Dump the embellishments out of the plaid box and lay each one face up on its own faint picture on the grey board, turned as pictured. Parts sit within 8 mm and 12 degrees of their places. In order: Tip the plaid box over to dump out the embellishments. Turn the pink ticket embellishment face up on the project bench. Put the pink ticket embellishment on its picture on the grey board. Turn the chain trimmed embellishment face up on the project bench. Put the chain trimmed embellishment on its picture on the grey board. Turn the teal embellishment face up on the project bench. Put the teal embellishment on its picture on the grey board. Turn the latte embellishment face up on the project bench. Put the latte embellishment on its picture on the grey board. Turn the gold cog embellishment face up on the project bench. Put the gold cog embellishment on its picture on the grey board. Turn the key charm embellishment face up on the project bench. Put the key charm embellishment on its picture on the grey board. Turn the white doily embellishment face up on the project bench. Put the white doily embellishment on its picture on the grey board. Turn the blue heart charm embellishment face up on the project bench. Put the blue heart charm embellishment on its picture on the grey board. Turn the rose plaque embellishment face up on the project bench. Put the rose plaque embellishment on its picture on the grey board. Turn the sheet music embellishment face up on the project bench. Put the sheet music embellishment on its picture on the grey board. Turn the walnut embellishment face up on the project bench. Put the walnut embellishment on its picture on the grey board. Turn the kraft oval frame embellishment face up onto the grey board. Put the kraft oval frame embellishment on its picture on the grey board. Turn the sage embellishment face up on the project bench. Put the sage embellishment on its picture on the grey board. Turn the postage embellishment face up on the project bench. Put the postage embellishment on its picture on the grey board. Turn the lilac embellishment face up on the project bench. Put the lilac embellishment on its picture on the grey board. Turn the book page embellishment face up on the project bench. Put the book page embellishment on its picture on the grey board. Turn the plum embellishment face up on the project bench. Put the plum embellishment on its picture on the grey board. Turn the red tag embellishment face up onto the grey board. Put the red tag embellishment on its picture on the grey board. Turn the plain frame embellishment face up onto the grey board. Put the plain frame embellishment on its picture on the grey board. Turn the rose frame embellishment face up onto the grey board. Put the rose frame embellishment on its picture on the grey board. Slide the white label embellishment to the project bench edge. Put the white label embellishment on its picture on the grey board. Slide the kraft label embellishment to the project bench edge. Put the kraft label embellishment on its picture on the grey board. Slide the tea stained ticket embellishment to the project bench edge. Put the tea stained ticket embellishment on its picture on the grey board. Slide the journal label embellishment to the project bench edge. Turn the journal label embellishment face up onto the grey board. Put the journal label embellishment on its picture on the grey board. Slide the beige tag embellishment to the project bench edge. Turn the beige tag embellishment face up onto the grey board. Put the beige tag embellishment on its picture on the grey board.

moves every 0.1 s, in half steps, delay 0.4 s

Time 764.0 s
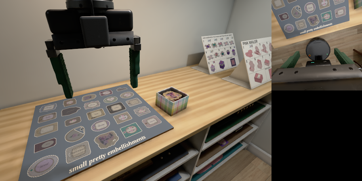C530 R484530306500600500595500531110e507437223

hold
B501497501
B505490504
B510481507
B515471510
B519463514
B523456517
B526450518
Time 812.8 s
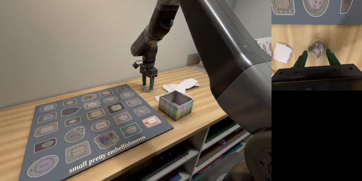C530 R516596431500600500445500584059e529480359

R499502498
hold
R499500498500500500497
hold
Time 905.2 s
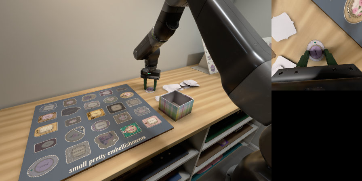C530 R520600432500600500405500532048e535480363

R501498498500500500497
hold
R499498498500500500497
hold
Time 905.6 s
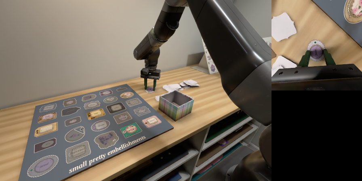C530 R520600432501600500405501532042e535480363

hold
R501492498
R501482498
R502474499
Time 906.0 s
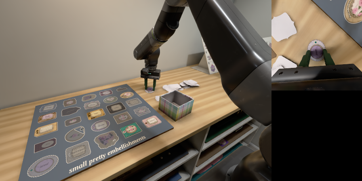C530 R520600432501600500405501532039e535480363

R502474499
R499480498
hold
hold
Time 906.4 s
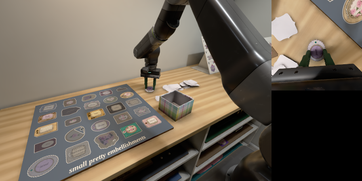C530 R520597432501600500405501532039e535479363

hold
hold
hold
R504500499
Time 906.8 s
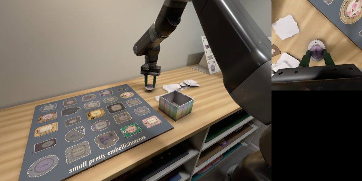C530 R520594432501600500405501532039e536478361

hold
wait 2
R492488486500502500500
R480478470500504500500
R456476443501510502500
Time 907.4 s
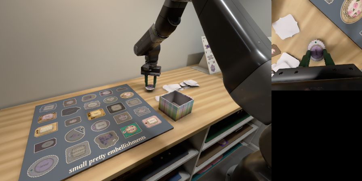C530 R520595432501600500405501532039e536478361

R436482416500516500500
R426486400500518500500
R420490395500518500500
R420494393500518500500
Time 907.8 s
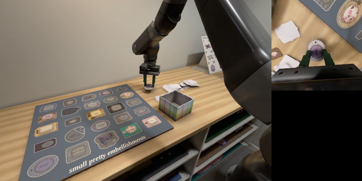C530 R515591425500600500407500536039e534473356

R422496393500518500500
R422496394500518500500
R422498394498520501500
R420496395499520502500
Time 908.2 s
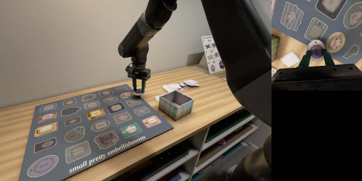C530 R498589402501600500412500548039e526466342

R422496394501518502500
R422496393500518500500
R420496395498520501500
R420498395498520501500
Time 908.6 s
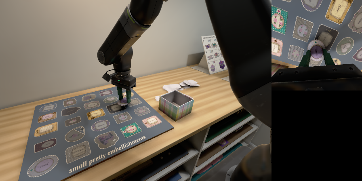C530 R480589379500600500421500561039e518462328

R422498394498518501500
R422496394499518502500
R422496394501520502500
R422498394500520500500
